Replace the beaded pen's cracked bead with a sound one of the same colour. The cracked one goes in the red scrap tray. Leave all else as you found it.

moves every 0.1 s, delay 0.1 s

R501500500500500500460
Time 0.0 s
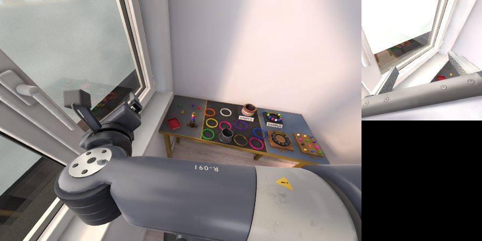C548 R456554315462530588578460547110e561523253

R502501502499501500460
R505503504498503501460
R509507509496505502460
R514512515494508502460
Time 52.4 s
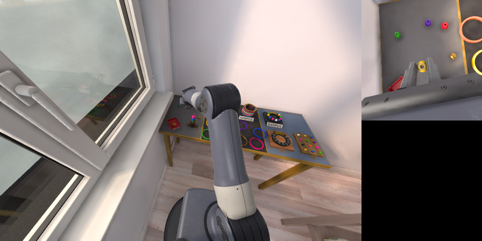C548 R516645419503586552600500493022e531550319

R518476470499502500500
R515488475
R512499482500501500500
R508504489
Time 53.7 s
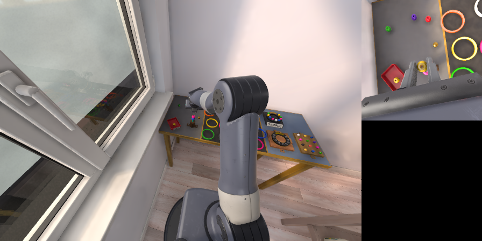C548 R523641406505586551600500491022e535541309

R500502491
R500503494
R501505497
R501506499
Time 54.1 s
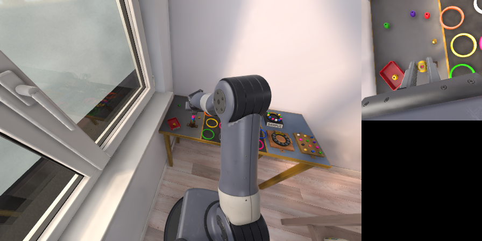C548 R523642403505586551600500491022e535540308

R501507499
R501509499
R501510499
R501509499
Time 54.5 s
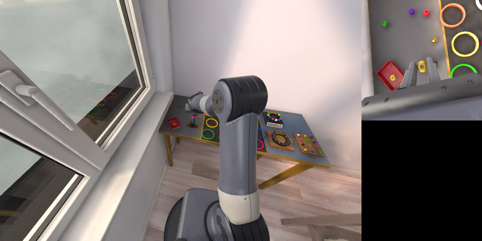C548 R523646403505586551600500491022e535541310

R501505499
R500503499
hold
hold
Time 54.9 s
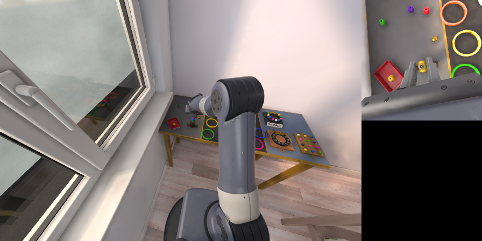C548 R523649403505586551600500491022e534543311

R501499499
hold
R501499499500500500511
hold
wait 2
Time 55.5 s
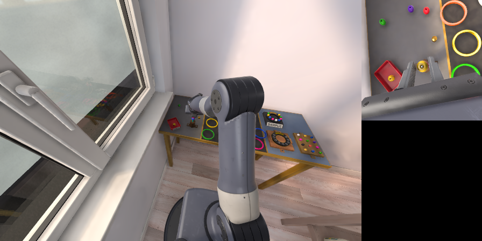C548 R523649403505586551600500491033e534543311

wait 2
R501496499
R501491499
R502484500
R503480503499501500500
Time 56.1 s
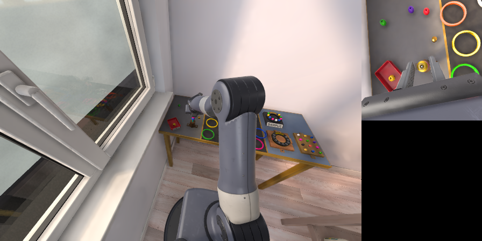C548 R524646403505586551600500491033e535541309

R508482509495501500500
R512489514492502501500
R516503519488503502500
R518516521485503503500
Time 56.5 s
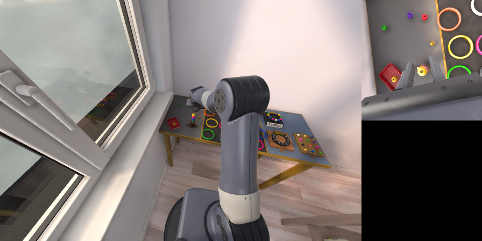C548 R527640408505590543599500488033e537545314

R516528518484503503500
R514536515484503502500
R513539514484503502500
R513539513485503503500
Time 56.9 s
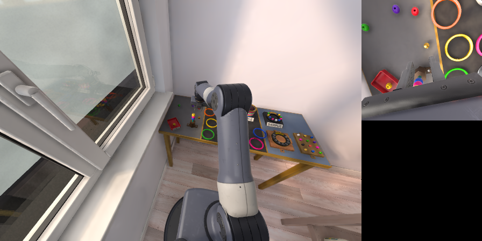C548 R533652415503598522599500484033e539558327

R511533510488503502500
R508527507491502501500
R504517504495501501500
R503509502498501501500
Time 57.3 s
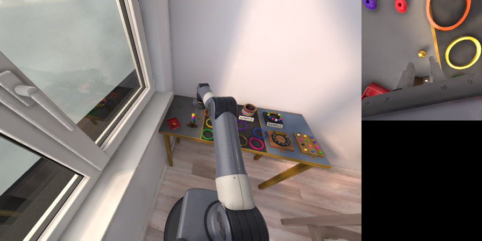C548 R537667420501600502598500481033e542580339

R502503500
R501501499500500500500
hold
hold
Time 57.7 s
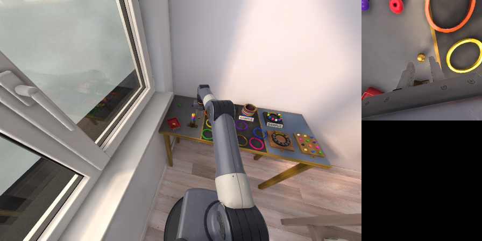C548 R538670421500600500598500480033e542584341

R500502500500500500494
R500507500
R500513500
R500517499
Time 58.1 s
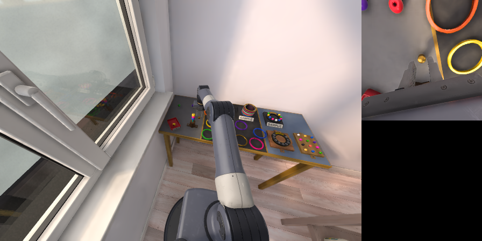C548 R538673421500600500598500480027e542586342

R500514499
R501508499
R501503499501500500500
hold
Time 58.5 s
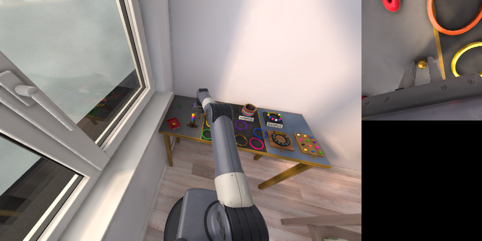C548 R538678421500600500598500480027e542588342

hold
R500499499500500500486
hold
hold
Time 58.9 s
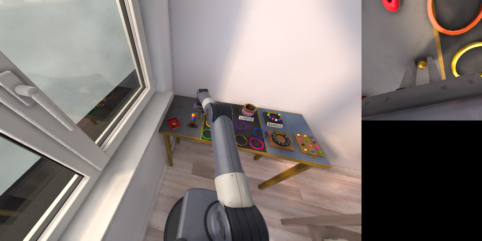C548 R538678421500600500598500480018e542588342

R501499499
hold
R501499499500500500495
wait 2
R500495499
R500488498
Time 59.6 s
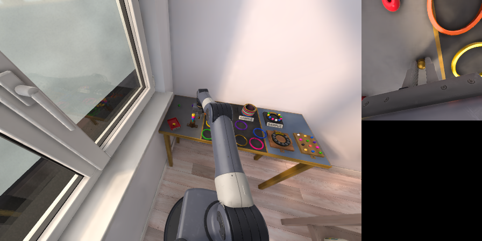C548 R538677421500600500598500480017e542588342

R498477496500499500500
R496467493500498500500
R493458489500497500500
R490452485500497500500
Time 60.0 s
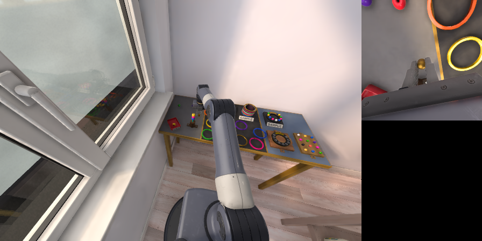C548 R536664418500600500598500483017e541577338

R488450483500496500500
R488451482500496500500
R486455480499496500500
R484461477499496500500
